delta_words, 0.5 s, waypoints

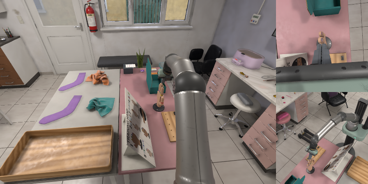R 179 521 790, -7 91 42, 99 3 10, 0. Camera 793, 0 62 79, 100 0 0

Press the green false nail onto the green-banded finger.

R down 5 tipaway 0 open 1
